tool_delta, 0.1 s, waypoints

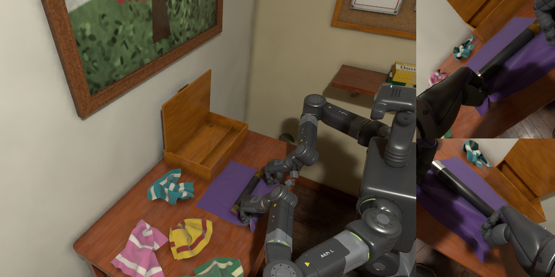R 271 958 900, -1 100 1, -91 -2 42, 0, tips 12 44 122, 23 49 125, 2 51 126, -12 51 121, -28 53 109. L 167 957 730, -1 100 1, 80 2 -60, 0, tips 12 -49 120, 21 -45 124, 1 -53 126, -12 -47 122, -28 -49 110. Camera 982, 0 62 78, 100 0 0

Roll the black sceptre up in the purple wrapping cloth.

R500500500500499499500t500498500i501505502m500503501r500503501l499503500 L500500500501500501500t508473483i498516491m504513493r500500500l500499500
